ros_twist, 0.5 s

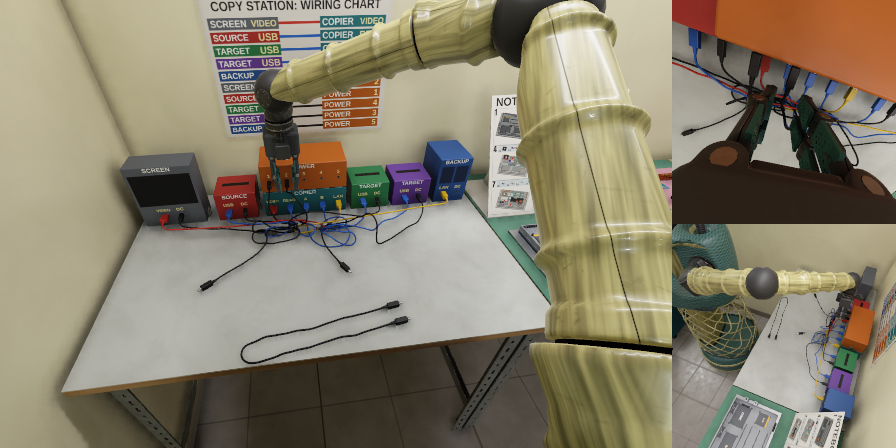R 855 -132 952, 5 -2 -100, -14 -99 1, 30. Base. Head -18 40. Camera 131 -27 1412, 73 -24 -64, -31 -95 0

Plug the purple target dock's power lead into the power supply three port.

twist: {linear: {x: -0.069, y: -0.020, z: -0.001}, angular: {x: -0.02, y: -0.01, z: 0.92}}
gripper: {position: 0.052}
cmd_vel: {linear: {x: 0.000, y: 0.000}, angular: {z: 0.000}}
head: {pan: 0.00, tilt: 0.00}
